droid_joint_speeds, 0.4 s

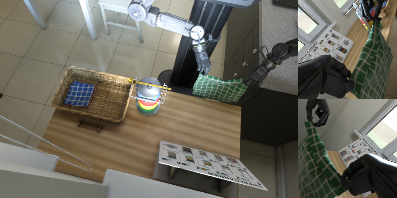R joints 0 32 -82 119 -39 -58 63, 224 26 206, 20 13 -97, 81 53 24, 0, tips 13 38 102, 19 46 104, 5 46 104, -8 36 47, -18 35 43. L joints 44 78 -125 123 -57 -35 110, 223 255 196, 8 -6 -99, -81 57 -10, 0, tips 13 -34 102, 19 -46 105, 5 -46 103, -8 -36 47, -18 -35 43. Torso joints 942. Base. Camera 839 -158 1069, -42 -6 -91, -22 97 4

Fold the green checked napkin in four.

[0.00, 0.00, 0.00, 0.00, 0.00, 0.00, 0.00, 1.00, 0.000, 0.000, 0.000, 0.000, 0.000, 0.000, 0.000, 0.000, 0.000, 0.000, 0.000, 0.000, 0.000, 0.000, 0.000, 0.00, 0.00, 0.00, 0.00, 0.00, 0.00, 0.00, 1.00, 0.000, 0.000, 0.000, 0.000, 0.000, 0.000, 0.000, 0.000, 0.000, 0.000, 0.000, 0.000, 0.000, 0.000, 0.000, 0.000, 0.000, 0.000, 0.000]
